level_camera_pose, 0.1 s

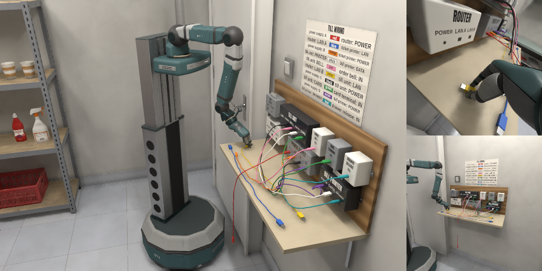R 205 768 1561, 33 93 15, 42 0 -91, 3, tips 15 34 125, 15 60 127, 7 44 69. Base. Camera 1664, -1 41 91, 100 3 0
R551692640533593515542500409003t500500500i500500500m500500500 B500500500

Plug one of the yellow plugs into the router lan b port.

R551693640545588515531500405000t502507499i501493498
